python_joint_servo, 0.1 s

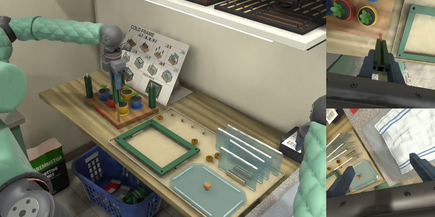R joints 112 81 -86 106 -80 93 -134, 679 -559 308, 31 14 -94, -27 -94 -23, 110. L joints 115 60 -100 123 107 -93 61, 615 261 206, 0 0 -100, -3 -100 0, 24. Torso joints 555. Base. Camera -43 -835 920, 53 64 -55, 77 -64 0
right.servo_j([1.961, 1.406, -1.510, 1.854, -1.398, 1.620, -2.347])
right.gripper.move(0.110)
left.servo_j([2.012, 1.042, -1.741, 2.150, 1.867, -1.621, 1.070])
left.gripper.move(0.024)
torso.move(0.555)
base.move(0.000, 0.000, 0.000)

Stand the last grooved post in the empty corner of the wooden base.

left.servo_j([1.979, 1.047, -1.751, 2.164, 1.832, -1.596, 1.076])
left.gripper.move(0.001)
